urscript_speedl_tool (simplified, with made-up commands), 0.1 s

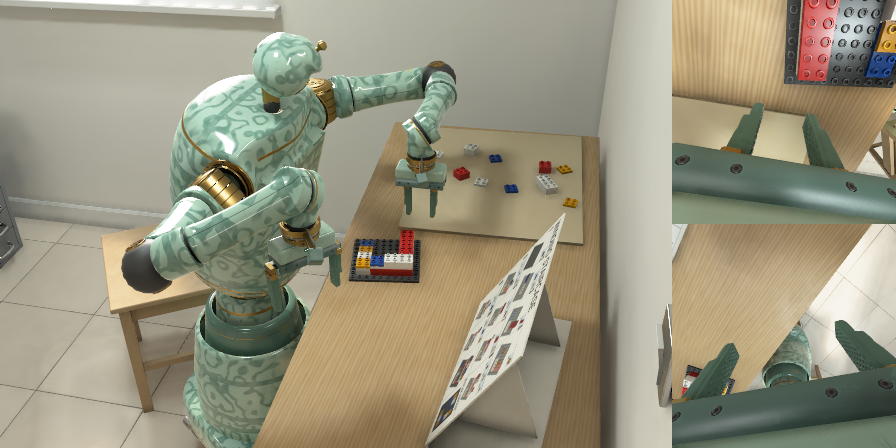R -97 910 1151, 1 100 0, -85 1 -53, 110. L 150 1063 1637, 0 100 -1, -96 0 29, 46. Base. Camera 1144, -3 56 83, 100 5 0

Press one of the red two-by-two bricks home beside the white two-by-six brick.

right: speedl(in_tool([0.000, 0.000, 0.000, 0.00, 0.00, 0.00]), a=5)
right: rq_move(0)
left: speedl(in_tool([-0.235, -0.020, -0.008, -0.04, -0.08, 0.68]), a=5)
left: rq_move(148)
set_base([0.000, 0.000, 0.00])
